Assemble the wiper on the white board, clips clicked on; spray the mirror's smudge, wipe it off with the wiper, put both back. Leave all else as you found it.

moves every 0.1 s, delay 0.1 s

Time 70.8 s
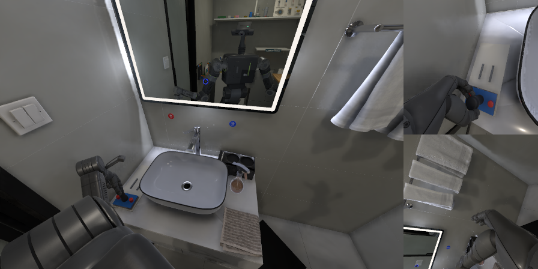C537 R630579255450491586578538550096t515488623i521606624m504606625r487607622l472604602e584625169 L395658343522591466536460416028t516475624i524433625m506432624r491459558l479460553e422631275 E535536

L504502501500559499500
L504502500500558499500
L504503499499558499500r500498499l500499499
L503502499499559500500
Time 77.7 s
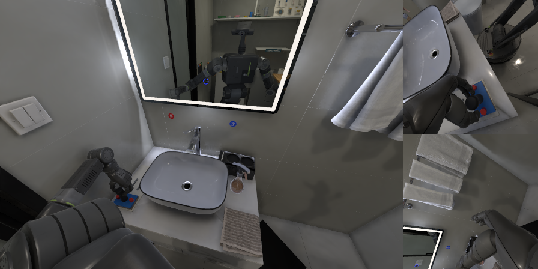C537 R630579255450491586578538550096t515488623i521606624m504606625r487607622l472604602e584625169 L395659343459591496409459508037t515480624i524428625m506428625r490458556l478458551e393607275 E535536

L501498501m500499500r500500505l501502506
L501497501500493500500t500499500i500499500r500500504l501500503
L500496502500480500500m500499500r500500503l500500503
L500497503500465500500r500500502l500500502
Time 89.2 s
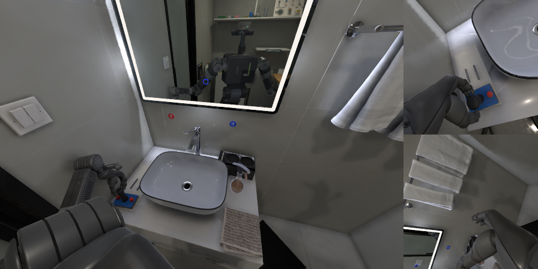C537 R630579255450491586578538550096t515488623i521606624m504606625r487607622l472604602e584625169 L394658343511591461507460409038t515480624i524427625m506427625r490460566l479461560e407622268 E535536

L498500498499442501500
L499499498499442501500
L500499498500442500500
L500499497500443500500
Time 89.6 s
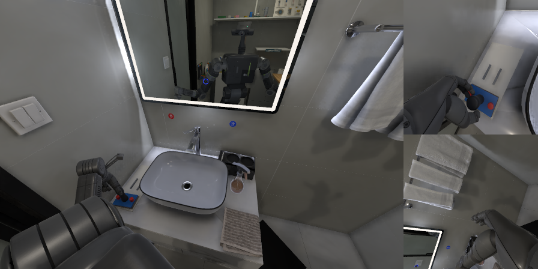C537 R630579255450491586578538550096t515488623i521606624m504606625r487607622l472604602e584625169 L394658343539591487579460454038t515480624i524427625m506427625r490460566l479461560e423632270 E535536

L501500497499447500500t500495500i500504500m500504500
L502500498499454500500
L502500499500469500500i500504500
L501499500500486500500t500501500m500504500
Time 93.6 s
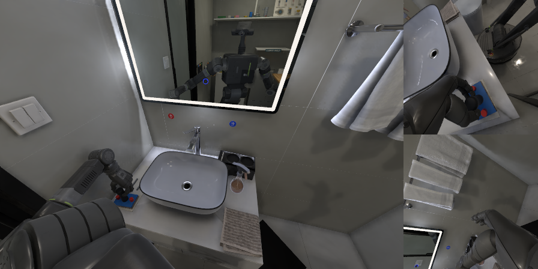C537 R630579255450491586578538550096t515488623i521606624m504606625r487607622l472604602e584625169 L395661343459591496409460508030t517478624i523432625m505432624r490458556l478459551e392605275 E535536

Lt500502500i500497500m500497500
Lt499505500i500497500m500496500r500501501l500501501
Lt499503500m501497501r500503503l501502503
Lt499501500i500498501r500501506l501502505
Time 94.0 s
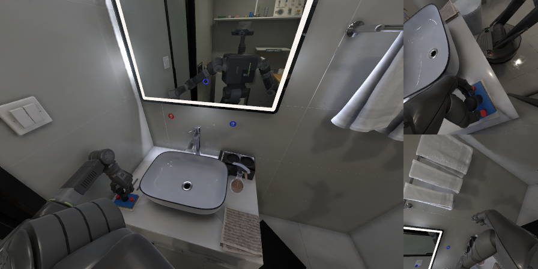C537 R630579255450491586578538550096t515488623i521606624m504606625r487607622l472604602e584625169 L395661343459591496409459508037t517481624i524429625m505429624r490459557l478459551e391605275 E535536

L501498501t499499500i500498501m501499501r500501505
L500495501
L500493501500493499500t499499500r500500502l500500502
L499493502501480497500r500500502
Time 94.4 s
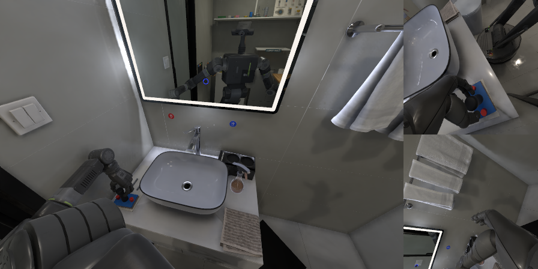C537 R630579255450491586578538550096t515488623i521606624m504606625r487607622l472604602e584625169 L395660343460591494409460505038t515480624i524427626m506427625r491460563l479461556e391605275 E535536

L499494503502464496500l500500502
L498497503503452495500r500500502l500500502
L498498502505445494500
L498499501506442495500
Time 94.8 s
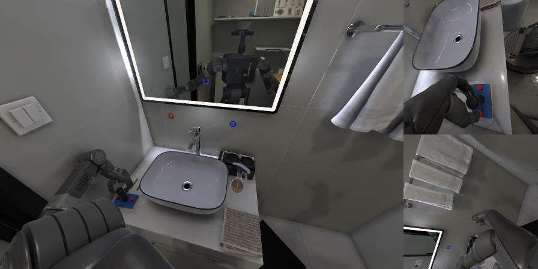C537 R630579255450491586578538550096t515488623i521606624m504606625r487607622l472604602e584625169 L395658343476595478422468447038t515480624i524427626m506427625r491460565l478461559e396612269 E535536

L499499500507442496500
L499499499508443498500r500500501e532529473
L499499499508442500500
L500499499508442501500
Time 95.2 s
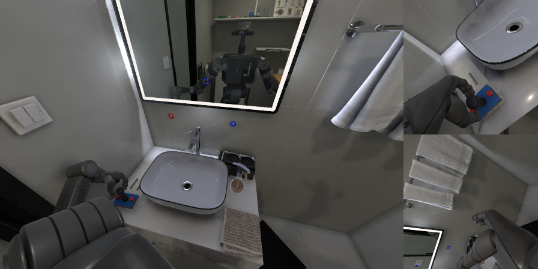C537 R630579255450491586578538550096t515488623i521606624m504606625r487607622l472604602e584625169 L395658343500598479488479403038t515480624i524427626m506427625r491460566l478461559e409624259 E535536

L500499499507442503500e548528492
L501500499506443505500
L502500500505447505500t500494500i500506500m500505500
L502499501504455505500
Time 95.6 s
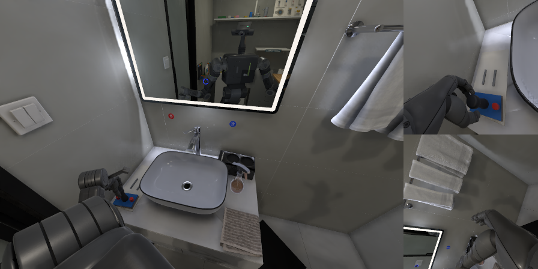C537 R630579255450491586578538550096t515488623i521606624m504606625r487607622l472604602e584625169 L395658343508599493565489425036t515479625i524428626m506428625r491460566l478461559e430635258 E535536

L502499501502469504500t500495500i500506500m500505500
L501500501500485503500t500495500i500500499m500505500
Lt500499500i500502500m500501500
Lt502485496i499508498m500507497r500500498l501500499
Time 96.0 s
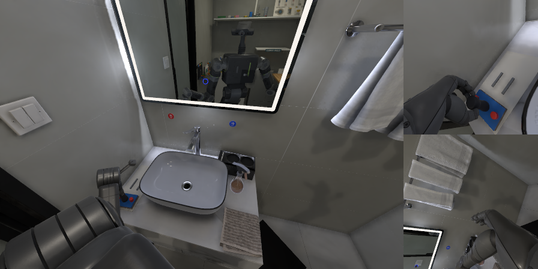C537 R630579255450491586578538550096t515488623i521606624m504606625r487607622l472604602e583625169 L395658343505600497584494446028t515475625i524432625m506432626r491460566l478461559e437637262 E535536

L500503500t503472490i498516496m499513494r500500497l501500497
L501508500
L502510499t503471489i498515495m499513495r500500497l501500497
Lt504468487i498516494m500514494r500500497
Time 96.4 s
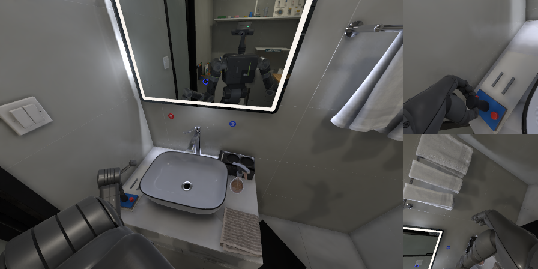C537 R630579255450491586578538550096t515488623i521606624m504606625r487607622l472604602e583625170 L394659343504600497584495445024t515473624i524434625m506434625r491460563l479461556e437637262 E535536

L501510499t504465485i497518493m500516493l500500498
Lt504464484i497519493m500518492r499500497l500500498
Lm499517493l500500498
L501509500498508499500r500499497l500499498
L501509500498521499500
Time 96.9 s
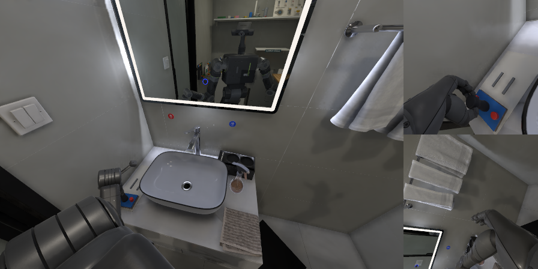C537 R630579255450491586578538550096t515488623i521606624m504606625r487607622l472604602e583625170 L394659343504600497583495445024t515472624i524434625m506433624r490460559l479461553e436637261 E535536

L501509499498529499500
L501509500499531499500i497520493r499499499l500499499
L501509501499531499500t499465485
L502509500498530499500
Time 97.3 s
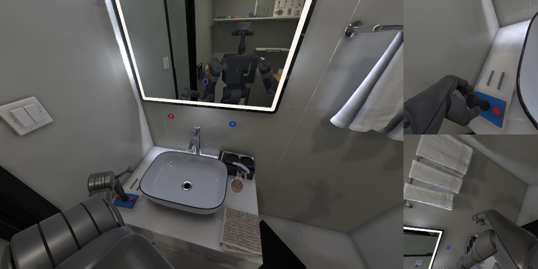C537 R630579255450491586578538550096t515488623i521606624m504606625r487607622l472604602e583625170 L394659343502600495556495417023t521472624i524433625m504435624r490459557l479459552e426633254 E535536

L502509500498529499500t496465485r500499499l500499499
L503509500499530498500
L503509500499526498500t491466485i497522493m502513494r500499499
L503508499499518499500t495466485i497521493m502514493r500499499
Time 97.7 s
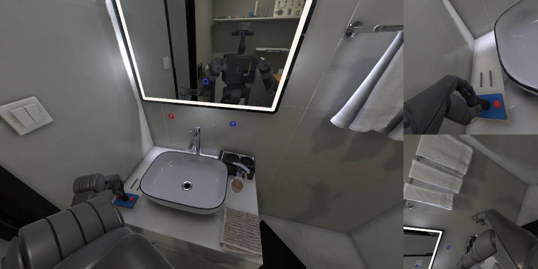C537 R630579255450491586578538550096t515488623i521606624m504606625r487607622l472604602e584625170 L394659344500600494519494402021t526470623i524432625m503437624r490458556l478458551e415627250 E535536

L503508499499512499500
L500500502500497500500t491468486i498523493m502513494
hold
hold
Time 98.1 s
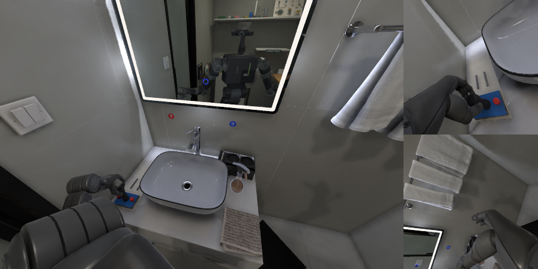C537 R631579255450491586578538550096t515488623i521606624m504606625r487607622l472604602e584625170 L394659343499600495514495401021t528469623i524431626m505437625r490457556l478458551e415626249 E535536

hold
hold
L501491501t495479493i498515496m500510496
L502480501t498495499i500504499m500502499
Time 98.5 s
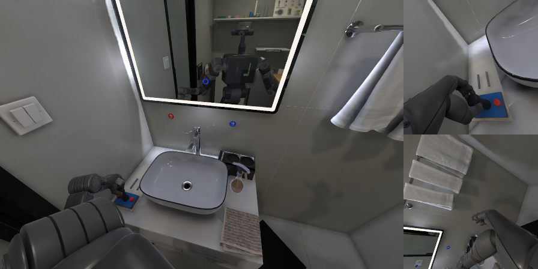C537 R630579255450491586578538550096t515488623i521606624m504606625r487607622l472604602e584625169 L394658343499600494514495401022t527470623i524430626m505436625r490457556l478458551e414626249 E535536

L505477502500502499500t502501500i500499500m500500499
L512481502499503498500t502499500i499500500
L528484505499506497500t501500499i499500500m500499500
L546485508499509495500t500500499i500499500m500499500
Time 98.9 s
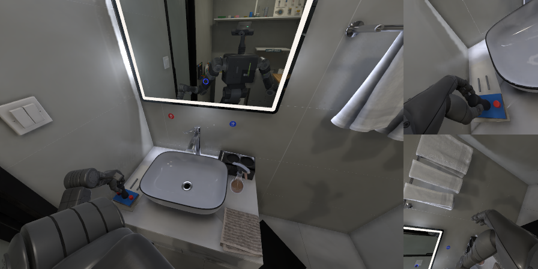C537 R630579255450491586578538550096t515488623i521606624m504606625r487607622l472604602e584625169 L400649344502600494509494401024t529471623i524429626m505435625r490457556l478458551e412625251 E535536

L556486509499511494500t497507500i500495499m500493500r500501502l500501501
L558486509499511493500t492512501i500491499m501489500r500501504l500502504
L561486509498512493500t490510502i500494500r500502507l501503504
L563487509498512493500t491506501i500498500m501494500r500501506l501501505
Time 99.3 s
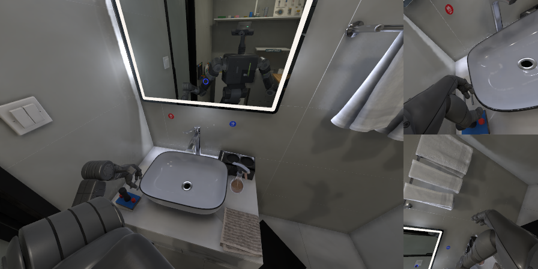C537 R630579255450491586578538550096t515488623i521606624m504606625r487607622l472604602e584625169 L424644348510599491492492401042t521481624i524422625m505426625r490459560l478460554e413626258 E535536

L564488510498513493500i500501500
L565489510498513493500t497501500m501499501r500500502l500500502e513507532
L564488510497513493500r500500502l500500502
L565488511497513492500t499500500r500500502
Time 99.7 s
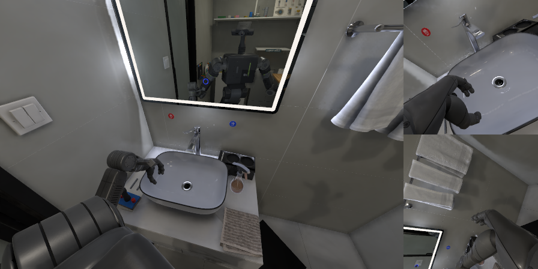C537 R630579255450491586578538550096t515488623i521606624m504606625r487607622l472604602e584625169 L452639351517597485473490404046t516483624i524423625m506423626r490460564l478461557e418629272 E535536

L563489511498512492500t499500500l500500502
L564489510498512492500
L564488510498512493500
L564489510498513493500e533501536
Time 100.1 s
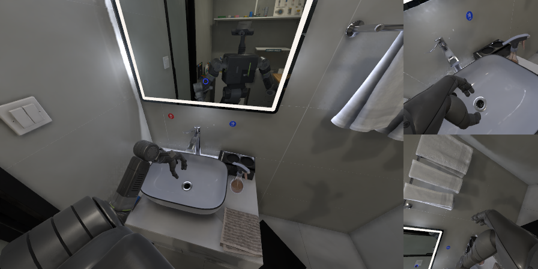C537 R630579255450491586578538550096t515488623i521606624m504606625r487607622l472604602e584625169 L476634354523595479457491410046t515483624i524423625m507423626r490459566l478461559e423630284 E535536

L565489511498513493500
L566489511498512492500
L564489511498512492500
L564489510498512492500
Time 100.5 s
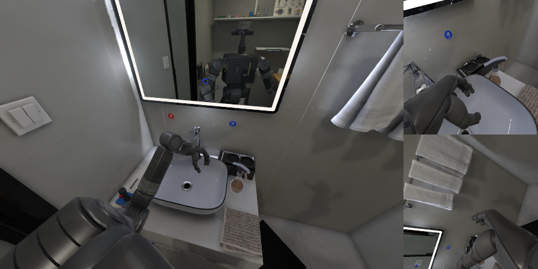C537 R630579255450491586578538550096t515488623i521606624m504606625r487607622l472604602e583625169 L506629359528591470438494422046t515483624i524423625m507423626r490459566l478461559e442628302 E535536

L564489510498512492500
L563491510498512493500
L555494508499510494500e541489516
L545496505499508494500
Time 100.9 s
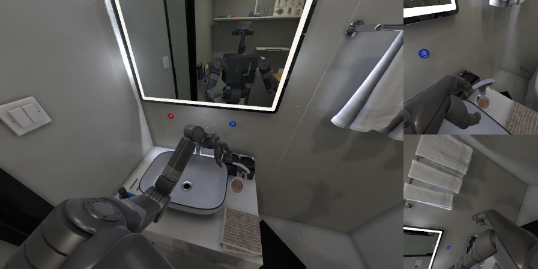C537 R630579255450491586578539550096t515488623i521606624m504606625r487607622l472604602e583625169 L532625362530588463425498434046t515483624i524423625m507423626r490459566l478461559e459623312 E535536

L529500502499505496500
L516503500500502498500
hold
L500501500500500499500
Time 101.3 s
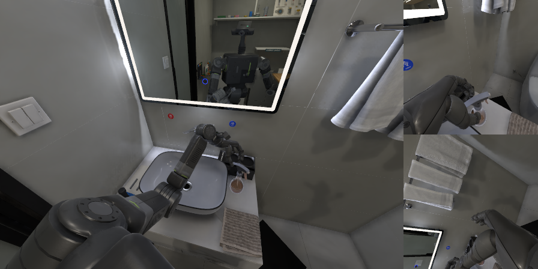C537 R630579255450491586578539550096t515488623i521606624m504606625r487607622l472604602e583625169 L541626362531586461422500437046t515483624i524423625m507423626r490459566l478461559e465622313 E535536

hold
hold
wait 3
L498500500
hold
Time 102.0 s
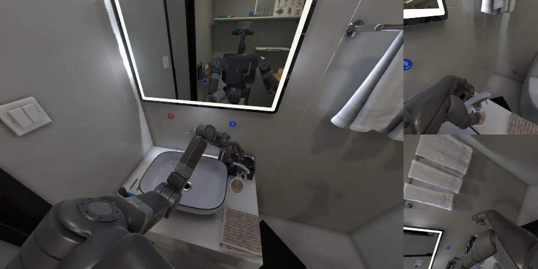C537 R630579255450491586578539550096t515488623i521606624m504606625r487607622l472604602e583625169 L541626362532586460422500437046t515483624i524423625m507423626r490459566l478461559e465622313 E535536

L498500500
hold
hold
L505499508
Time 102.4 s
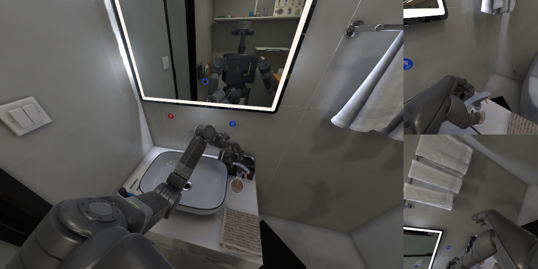C537 R630579255450491586578539550096t515488623i521606624m504606625r487607622l472604602e583625169 L541626362532586460422500437046t515483624i524423625m507423626r490459566l478461559e465622313 E535536

L510499513501500501500
L511505509
L509512501
L507516495
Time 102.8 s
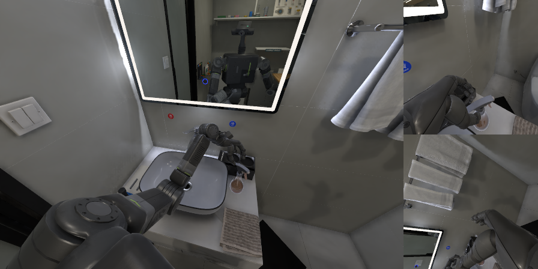C537 R630579255450491586578539550096t515488623i521606624m504606625r487607622l472604602e583625169 L545628365531587461422500438046t515483624i524423625m507423626r490459566l478461559e468621314 E535536

L506517493
L505516493
L505514494t500497500i500502500m500504500
L503509496t500495500i500505500m500506500
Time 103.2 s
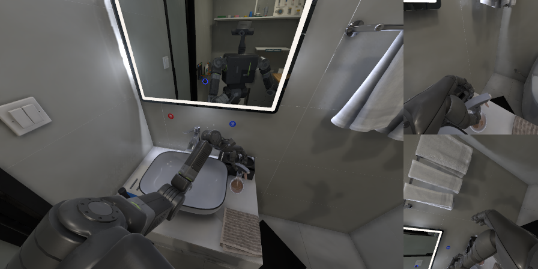C537 R630579255450491586578539550096t515488623i521606624m504606625r487607622l472604602e583625169 L547635363531587461422500437044t515483624i524423625m507424626r490459566l478461559e468623311 E535536

Lt500495500m500506500
L499500500t500495500i500504500m500506500
Lt500496500i500504500m500506500
Lt500496500i500504500m500506500
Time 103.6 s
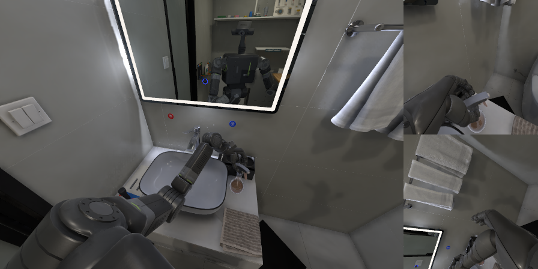C537 R630579255450491586578539550096t515488623i521606624m504606625r487607622l472604602e583625169 L548636362531587461422500437033t515478625i524428625m507431626r490459566l478461559e468624311 E535536

Lt500496500i500504500m500506500
Lt500495500i500504500m500506500
Lt500495500i500504501m500506500
Lt500495500i500504500m500506499
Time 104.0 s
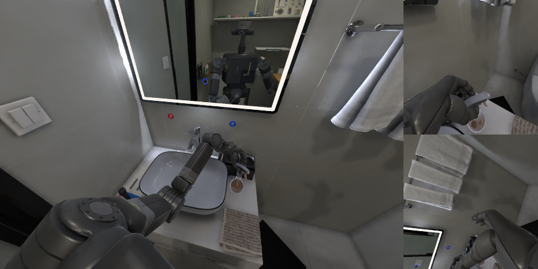C537 R630579255450491586578539550096t515488623i521606624m504606625r487607622l472604602e583625169 L548636362531587461422500437020t515472625i524434626m507439626r490459566l478461559e468624310 E535536

Lt500495500i500506500m500506499
Lt499500500i500507500m500501500
hold
Li500506499
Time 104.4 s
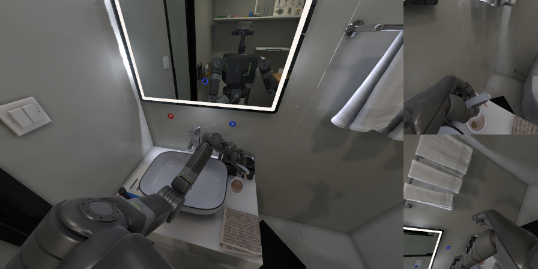C537 R630579255450491586578539550096t515488623i521606624m504606625r487607622l472604602e583625169 L548636362531587461422500437014t515470625i524440626m507442626r490459566l478461559e468624310 E535536

Li500507499
Lt500494499i499503499m499503499
Lt501485496i499504498m499507497r500500498l501500499
Lt502478493i498507497m499509496r500500497l501500497
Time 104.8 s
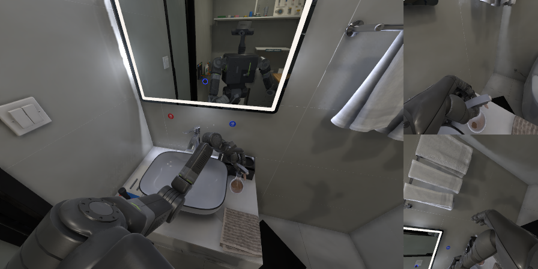C537 R630579255450491586578539550096t515488623i521606624m504606625r487607622l472604602e583625169 L548636362531587461422500437012t515470625i524443625m506443626r490459565l478461559e468624311 E535536

L499499500500499500500t503478492i498509496m500510495
L499499500500493500500i498510496m500511495r500500497l501500497
L498499500500485500500t503480493r500500497e493508491
L498498498500475500500l500499498e487511486
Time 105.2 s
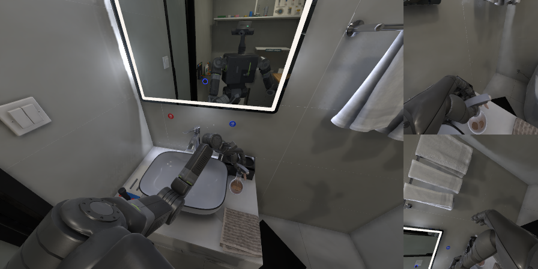C537 R630579255450491586578539550096t515488623i521606624m504606625r487607622l472604602e583625169 L548636362535587465429500430010t515468624i524443625m507442626r490460561l479461555e467625308 E535536

L497498497500467500500m498512494r500500497l500500498e485512483
L498497497500463499500e492512480
L498498497500462499500r500499497l500499498e494509486
L499498497500461500500e500505491
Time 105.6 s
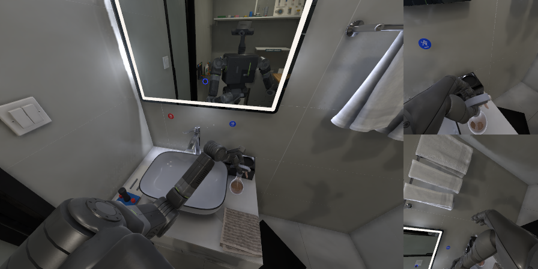C537 R630579255450491586578539550096t515488623i521606624m504606625r487607622l472604602e583625169 L548636362548587486472500404010t515468624i524443625m506443626r490459558l479460553e462630301 E535536

L499499497500461500500e504500498
L500499497500461499500r499499499l500499499e509495506
L500500498500462500500e513491514
L500500499500465500500e519489516
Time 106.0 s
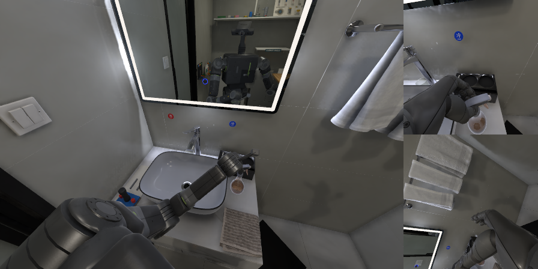C537 R630579255450491586578538550096t515488623i521606624m504606625r487607622l472604602e583625169 L548636361548587514528500404010t515468624i524443625m506443626r490458557l478459552e465629303 E535536

L500499499500470500500r500499499e525492507
L500499500500478500500
L500499499499486500500
L499500500499493500500
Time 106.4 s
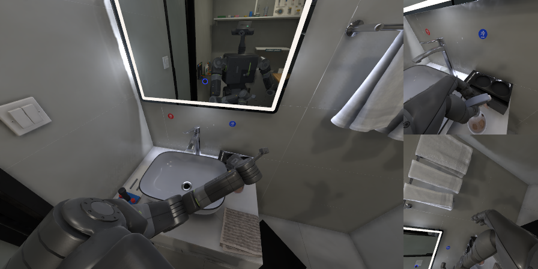C537 R630579255450491586578539550096t515488623i521606624m504606625r487607622l472604602e583625169 L547636361540587529558500419010t515468624i524443625m506443626r490457556l478458551e474627303 E535536

hold
hold
hold
hold
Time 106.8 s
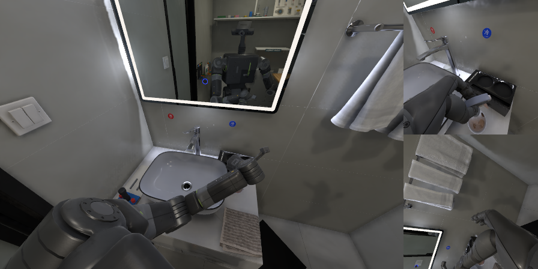C537 R630579255450491586578539550096t515488623i521606624m504606625r487607622l472604602e583625169 L547636361540587530560500420010t515468624i524443625m506443626r490457556l478458551e475627303 E535536

hold
hold
hold
hold
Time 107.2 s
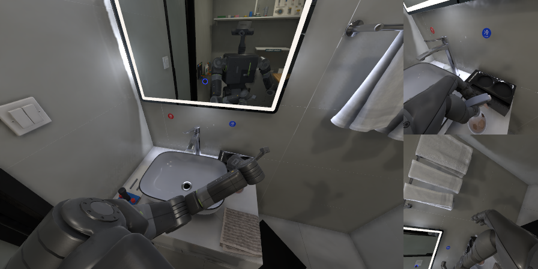C537 R630579255450491586578539550096t515488623i521606624m504606625r487607622l472604602e583625169 L547636361540587530560500420010t515468624i524443625m506443626r490457556l478458551e475627303 E535536

Lt501489497i499506498m500506497
Lt500499500i500501500m500501500
Lt500501500i500499500m500499500
Lt500501500i500498500m500498500
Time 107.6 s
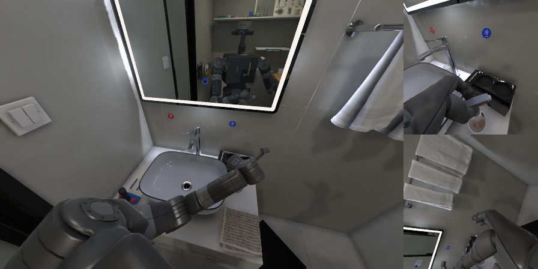C537 R630579255450491586578539550096t515488623i521606624m504606625r487607622l472604602e583625169 L547636361540587530560500420013t515470625i525442626m506442626r490457556l478458551e475627303 E535536

Lt500501500i500498500m500498500
Lt500502500i500497500m500497500
Lt500505500i500493500m500493500r500502502l500501502
Lt500503500i499494500r500502506l500501503
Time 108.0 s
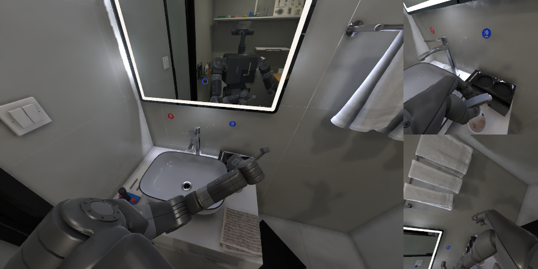C537 R630579255450491586578539550096t515488623i521606624m504606625r487607622l472604602e583625169 L547636361540587530560500420020t515473625i525438626m506438626r490458557l478459552e475627303 E535536

Lt500500499r500500505
Lt500499500m500499499r500500503l501502504
L497495499t500502500i500496500m500497499r500500502
L493486496t500508500i500491500m500491500r500500502l501501503
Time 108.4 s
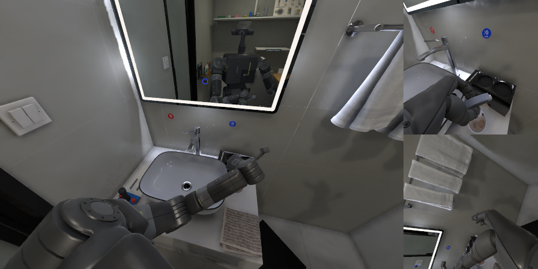C537 R630579255450491586578539550096t515488623i521606624m504606625r487607622l472604602e583625169 L547636361540587530560500420026t515474624i524433626m506433625r490459562l479461556e475627303 E535536

L490480494t500512500i500487500m500487500r500500502
L490480493r500500502l500500502
L492485495r500500502e498498505
Lm500499500
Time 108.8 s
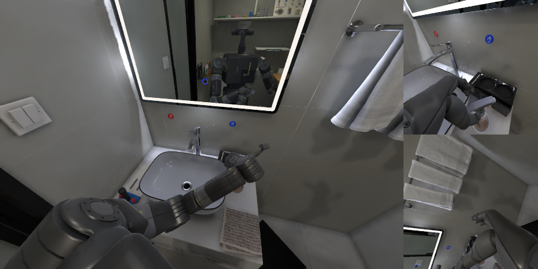C537 R630579255450491586578539550096t515488623i521606624m504606625r487607622l472604602e583625169 L544628358540587530560500420050t515485624i524421626m506421625r490459565l479461559e474626305 E535536

Lr500501501l500500501
L500500501
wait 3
Lt500502500i499497500m500504499
Lt500510501i497488501m499517490
